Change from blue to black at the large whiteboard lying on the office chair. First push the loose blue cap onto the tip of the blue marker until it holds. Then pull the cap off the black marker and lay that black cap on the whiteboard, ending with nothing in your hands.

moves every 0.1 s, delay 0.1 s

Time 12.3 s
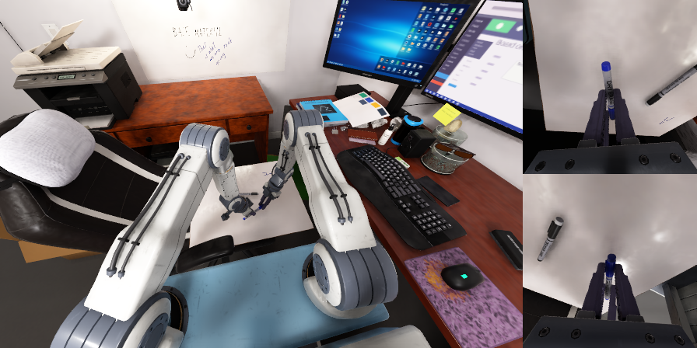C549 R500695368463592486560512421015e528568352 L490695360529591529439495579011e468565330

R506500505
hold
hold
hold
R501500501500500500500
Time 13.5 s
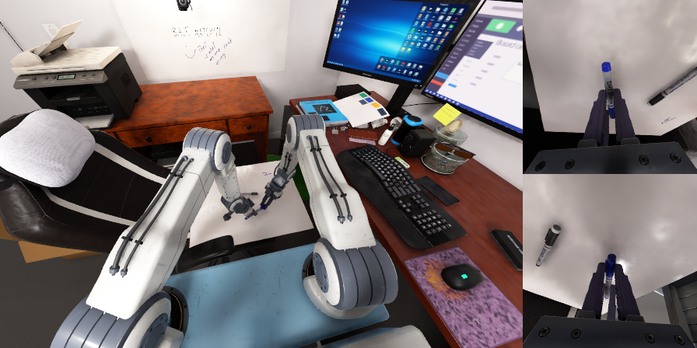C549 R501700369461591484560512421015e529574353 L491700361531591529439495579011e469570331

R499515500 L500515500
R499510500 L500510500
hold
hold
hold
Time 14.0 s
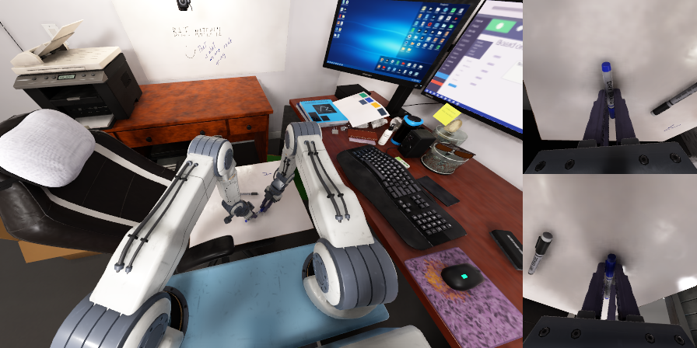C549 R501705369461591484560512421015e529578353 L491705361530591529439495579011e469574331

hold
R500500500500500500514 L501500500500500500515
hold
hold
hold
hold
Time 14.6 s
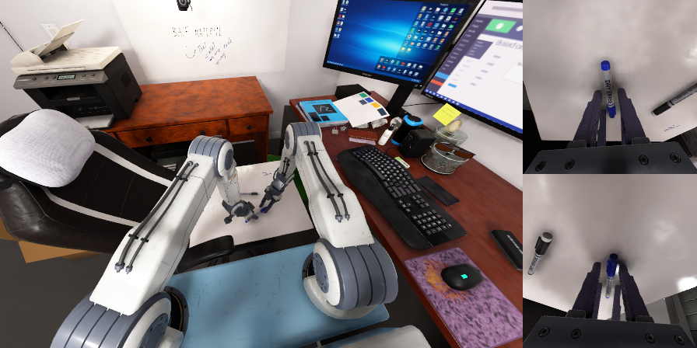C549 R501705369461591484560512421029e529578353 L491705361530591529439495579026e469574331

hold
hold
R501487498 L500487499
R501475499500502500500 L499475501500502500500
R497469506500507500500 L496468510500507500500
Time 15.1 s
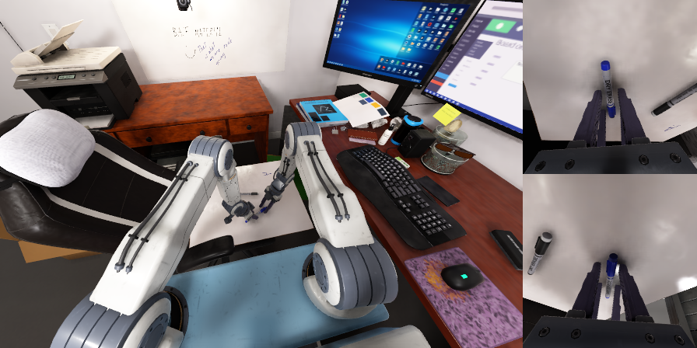C549 R501703369461591484560512421029e529575353 L491703361530591529439495579026e469571331

R492472515500513500500 L491472521501513500500
R488482522500517500500 L486482531501517500500
R486490526500519500500 L482491535501519500500
R485497528500521501500 L481497538501521501500
R484499529500521501500 L480500538501522501500
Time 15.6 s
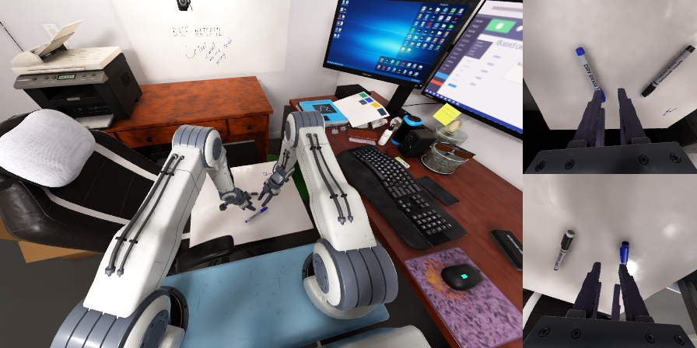C549 R498695376459591492544512411029e527569352 L487694371536590524456494589026e459568332

R484500530500522500500 L480501539501522501500
R484500531500522500500 L479501540501522501500
R484500530500522500500 L478502538501522502500
R486500527500520500500 L479502534501520502500
R489500522500516500500 L483501526501516502500
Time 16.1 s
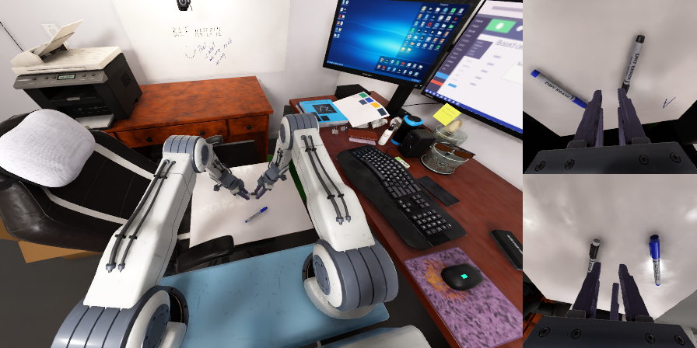C549 R491695388458591505515512402029e523571352 L480695387541590514485492599026e451579335

R493500515500511500500 L488500517501511501500
R496500508 L493500510500506501500
R498500504
L499500502
hold
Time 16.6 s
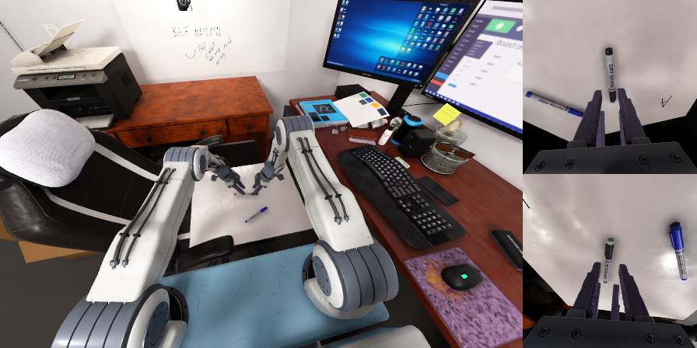C549 R489695392459591510503512401029e522572352 L476695393541591509497492600026e449585335

hold
R501508501500501500500 L501508501500501500500
R501516503 L501516503
R501522504 L501523503
R501522504501501500500 L501523503501501500500
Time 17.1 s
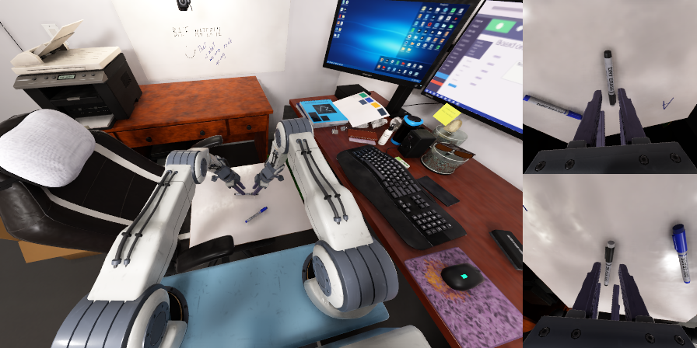C549 R489699393460591510502512401029e522576352 L476699393541591508498492600026e449590335

R501519503 L501520502
R500516502 L501517502
R500510502 L500511501500500500500
R500506500
hold
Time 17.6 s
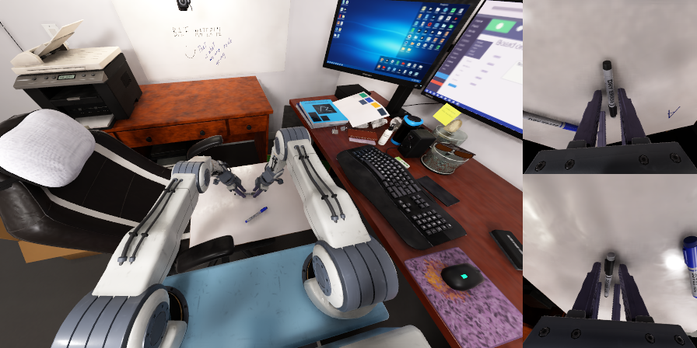C549 R489705394460591511501512401029e522582353 L476705394541591508499491600026e449598334

hold
hold
R500500500500500500471 L500500500500500500474
hold
hold
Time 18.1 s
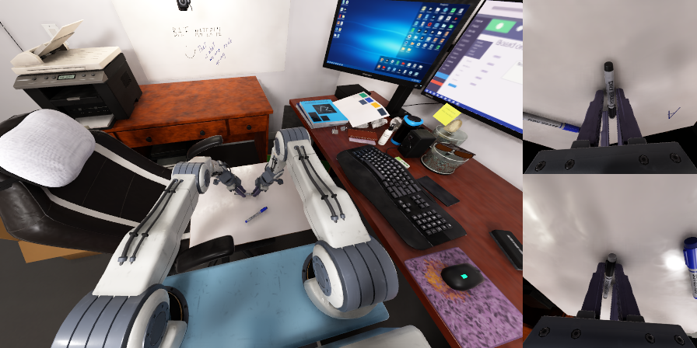C549 R489705394460591511501513401016e522582353 L476705394541591508499491600011e449598334

hold
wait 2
R500495501 L500495500
R500490500 L500490500
R500485500 L500485500
R500484500 L500484500
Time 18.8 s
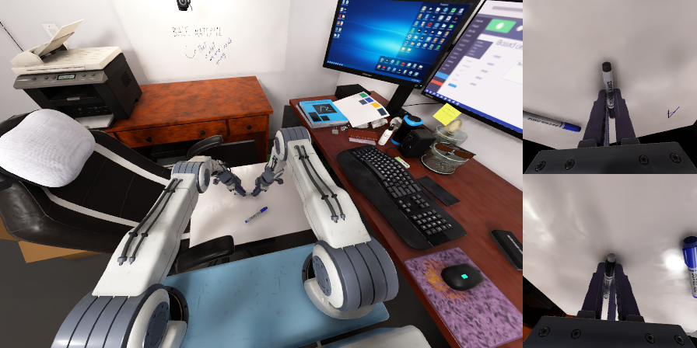C549 R489703394460591511501513401016e522580352 L476703394541591509499491600011e449595334

R502487500 L500487500
R504490500 L500490500
R507494500 L500494500
R511497500
R516498501
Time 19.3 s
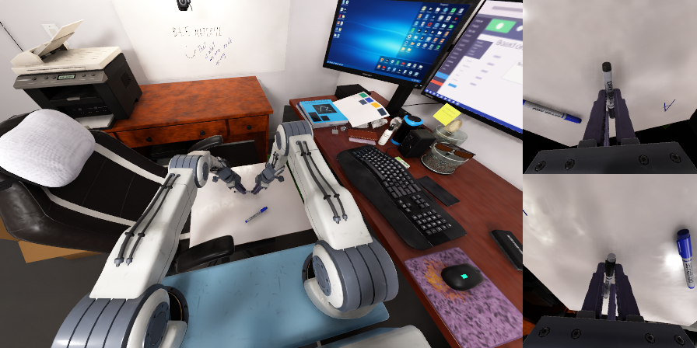C549 R490699394459591511501513401016e523576352 L477699394542590508499491600011e449591335

R520499500
R520499500
R521500500
R520500500
R517500500
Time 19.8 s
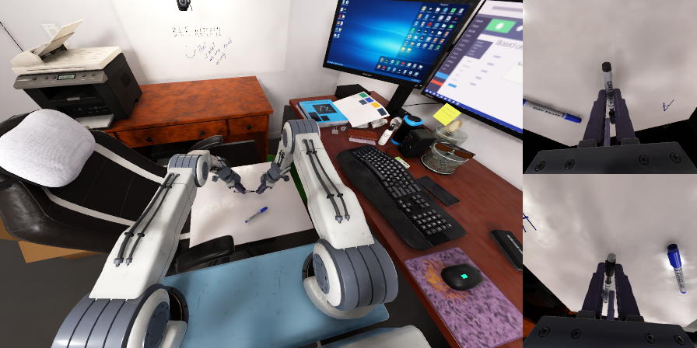C549 R498698394459591511501513401015e529575353 L476699394541591508499491600011e449591335

R512500500
hold
hold
hold
hold
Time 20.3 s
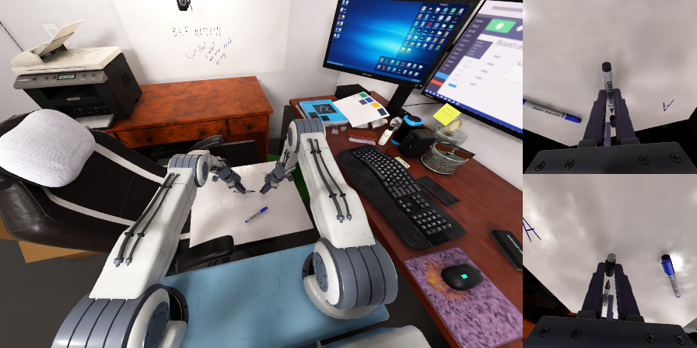C549 R502698394460591511501513401015e531575353 L476699394541591508499491600011e449591335

R502508500 L500507500
R503515500 L500514500
R504519500 L500519499
R504517500 L500517500
R503511500 L500511500
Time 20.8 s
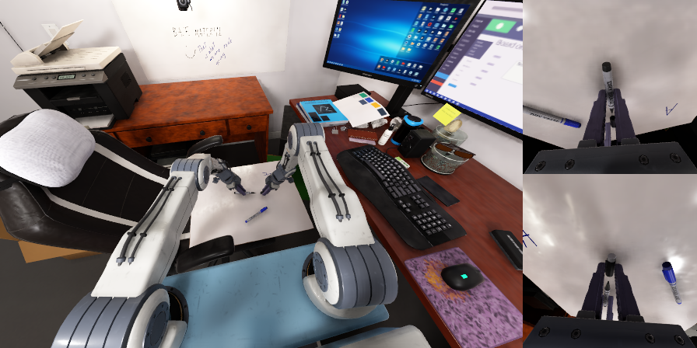C549 R503703394459591511501512401015e531580354 L476703394541591508499491600011e449596334

hold
hold
hold
R500500500500500500515 L500500500500500500515
R500500500500500500514
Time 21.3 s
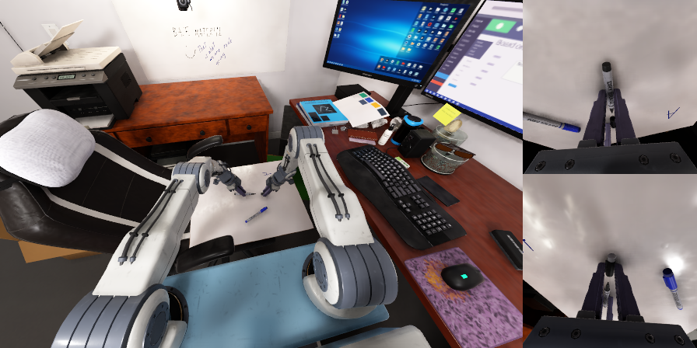C549 R503705394460591511501513401024e532581354 L476705394541591508499491600020e449598334

hold
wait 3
R500489499 L500490498
R501478497 L499478497
R505466493 L496466493
R510460488 L491460489
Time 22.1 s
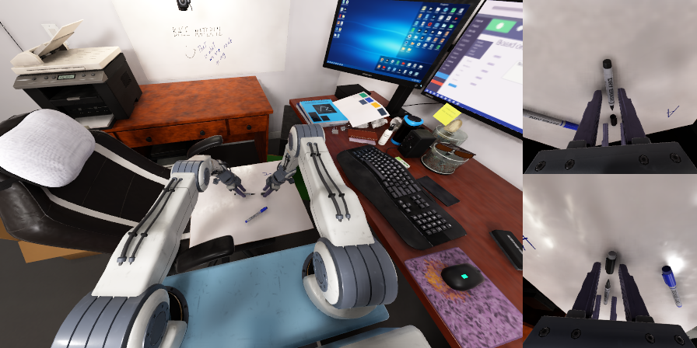C549 R503701394460591511501513401029e532576353 L476701393541591508499491600026e449591335

R517457483 L485457483
R522456480 L480456479
R523460479 L479459478
R520466481 L480465480
R514477487 L487476486
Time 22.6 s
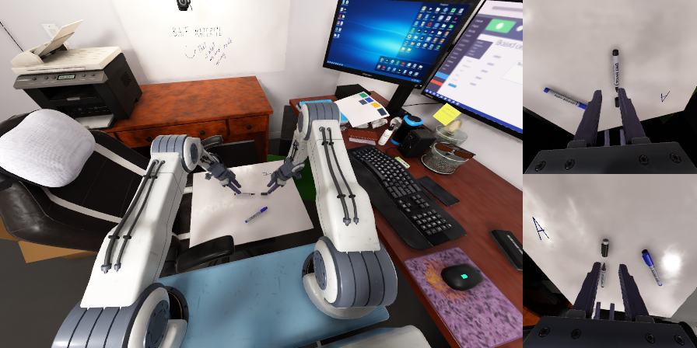C549 R510684387460591512501513401029e537558350 L469684387541591509499491600026e444569333

hold
hold
hold
hold
L500500500
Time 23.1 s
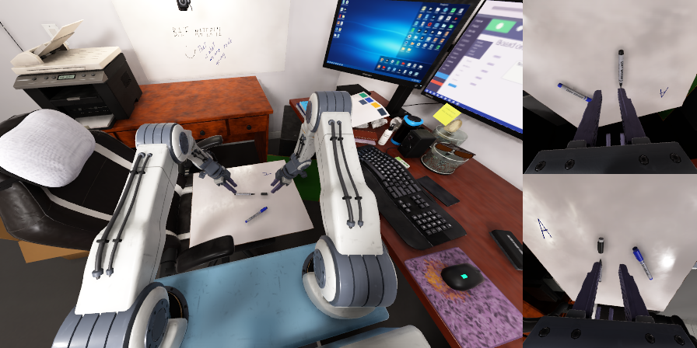C549 R513680385460591511501513401029e539554348 L467680384541591509499491600026e443565332

hold
hold
hold
hold
hold
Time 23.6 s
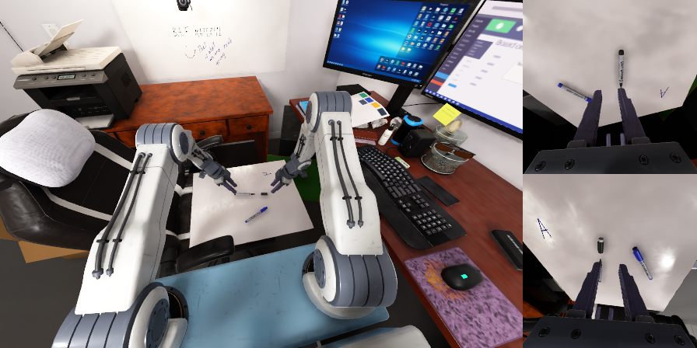C549 R513680385460591511501513401029e539554348 L467680384541591508499491600026e443565332

hold
hold
hold
hold
hold
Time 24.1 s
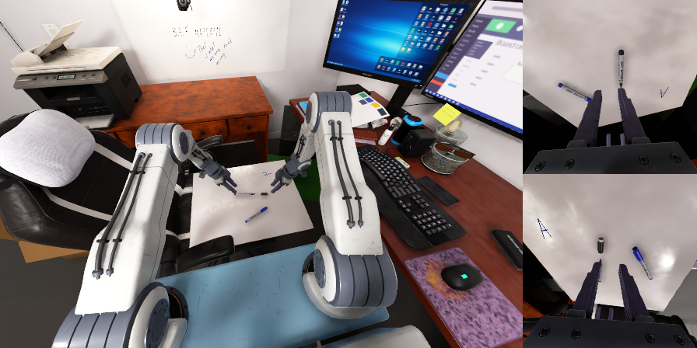C549 R513680385460591511501513401029e539554348 L467680384541591508499491600026e443565332

done
